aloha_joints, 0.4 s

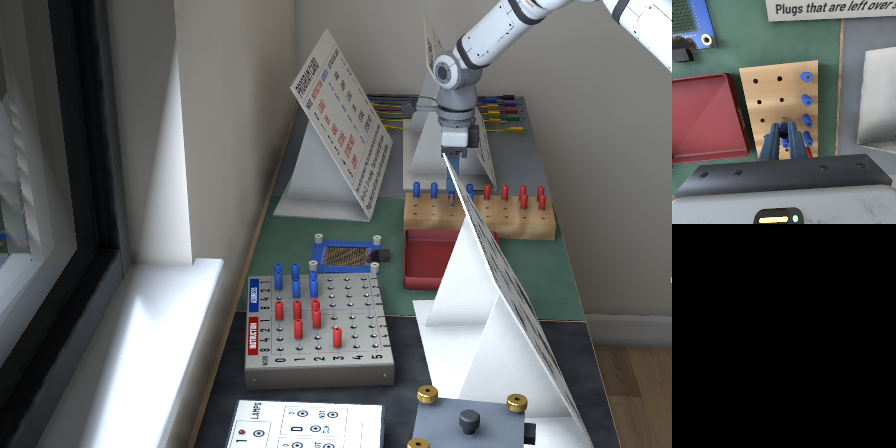R joints 52 55 79 0 45 -45, 453 -509 84, 0 -1 -100, -12 -99 1, 12. Torso joints 512. Base. Camera 703 1344 880, -1 -90 -43, -100 2 0
[0.912, 0.961, 1.380, -0.004, 0.793, -0.789, 0.11, 0.512, 0.000, 0.000, 0.000]

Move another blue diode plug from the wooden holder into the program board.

[0.843, 0.835, 1.444, 0.000, 0.857, -0.747, 0.00, 0.512, 0.000, 0.000, 0.000]
